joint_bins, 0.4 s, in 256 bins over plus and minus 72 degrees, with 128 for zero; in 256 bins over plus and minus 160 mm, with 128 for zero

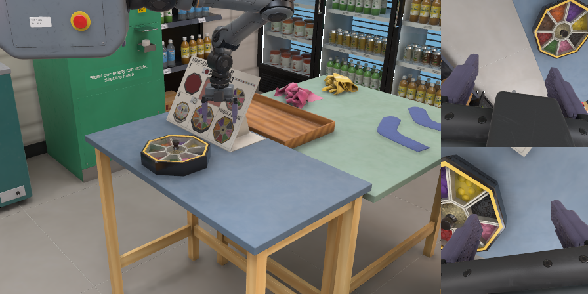R joints 45 82 -81 113 -58 -19 -52, 299 -433 1010, 0 0 -100, -21 -98 0, 94. L joints 129 -2 -109 116 -55 26 -151, 314 -63 1288, 0 0 -100, 0 -100 0, 94. Torso joints 654. Base. Camera -1350 -278 1674, 90 -9 -42, -10 -100 0

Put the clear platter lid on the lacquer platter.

done
